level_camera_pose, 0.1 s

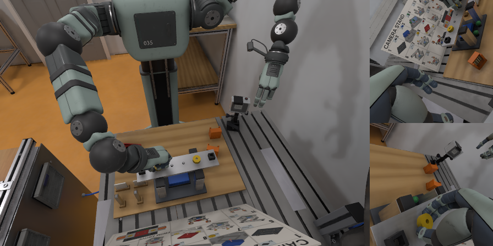R -84 499 266, 0 100 1, 81 0 59, 16, tips 12 26 103, 20 55 105, 5 55 104, -8 34 52. L 244 411 468, 1 100 0, 33 0 94, 44, tips 13 -11 104, 20 -68 105, 5 -68 105, -8 -34 55. Base. Camera 635, 0 75 66, 100 0 0
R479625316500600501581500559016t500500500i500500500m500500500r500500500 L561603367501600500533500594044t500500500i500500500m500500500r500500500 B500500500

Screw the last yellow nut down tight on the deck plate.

R479625317500600501598500518000t503524491i498487496m500489496r500500498 L561603367501600500533500594045
